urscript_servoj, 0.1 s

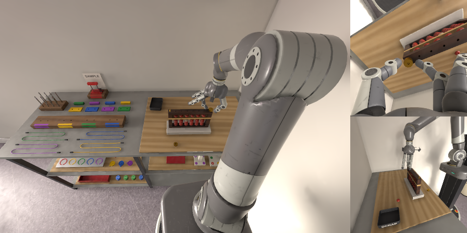R joints 26 14 10 107 -22 69 -87, 529 -144 213, 0 0 -100, 59 81 0, 35, tips 0 -30 176, 30 121 161, 0 28 178, -30 125 157. Torso joints 758. Base. Camera 17 145 774, 65 -10 -76, -15 -99 0
servoj([0.4548, 0.2519, 0.1806, 1.8648, -0.3844, 1.2083, -1.5249])
rq_move(197)
set_thumb([0.000, -0.030, 0.176])
set_index([0.030, 0.121, 0.161])
set_middle([0.000, 0.028, 0.178])
set_ring([-0.030, 0.125, 0.157])
set_torso([0.758])
set_base([0.000, 0.000, 0.0000])

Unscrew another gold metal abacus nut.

servoj([0.4026, 0.2503, 0.1209, 1.8641, -0.3677, 1.2080, -1.1188])
rq_move(198)
set_index([0.030, 0.125, 0.157])
set_middle([0.000, 0.027, 0.178])
set_ring([-0.030, 0.124, 0.157])
set_base([0.000, 0.000, -0.0004])
